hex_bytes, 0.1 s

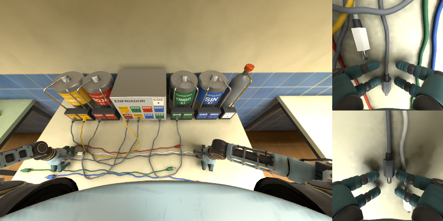R 233 721 131, 0 100 0, 16 0 99, 27, tips 19 -22 109, 19 21 109, -19 21 109, -19 -22 109. L -583 724 127, 0 100 0, -8 0 -100, 27, tips 19 21 109, 19 -21 109, -19 -21 109, -19 21 109. Base. Head 0 56. Camera 716, 0 83 56, 100 0 0

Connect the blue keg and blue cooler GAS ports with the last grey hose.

8767FD7FD800800800C25800800800800800800800800800800800800800800800800800800C29800800800800800800800800800800800800800800800800800
